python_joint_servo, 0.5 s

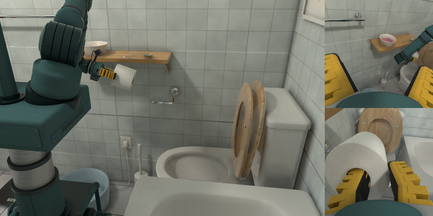R joints -20 72 -6 95 106 -90 151, 526 -163 927, 6 -95 -32, -97 -13 22, 28. L joints 41 -16 -17 138 70 72 43, 336 351 1254, 83 -52 -21, -53 -85 0, 87. Torso joints 175. Camera -685 -594 1327, 90 14 -42, 15 -99 -1
right.servo_j([-0.350, 1.254, -0.099, 1.654, 1.843, -1.567, 2.638])
right.gripper.move(0.028)
left.servo_j([0.714, -0.281, -0.305, 2.410, 1.214, 1.251, 0.758])
left.gripper.move(0.087)
torso.move(0.175)

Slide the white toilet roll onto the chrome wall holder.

right.servo_j([-0.339, 1.517, -0.216, 1.355, 1.725, -1.626, 2.597])
right.gripper.move(0.005)
left.servo_j([0.714, -0.280, -0.307, 2.410, 1.213, 1.253, 0.757])
